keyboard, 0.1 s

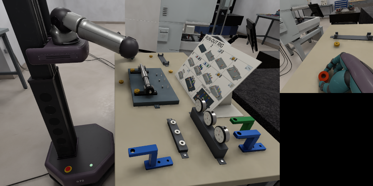R -60 457 1242, -9 73 67, 99 0 13, 12, tips 16 28 124, 16 67 125, 7 44 63, -10 42 57, -21 39 53. Base. Camera 1331, 2 55 84, 100 -4 0

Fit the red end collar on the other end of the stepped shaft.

> d1 r10 s3 k1 x12
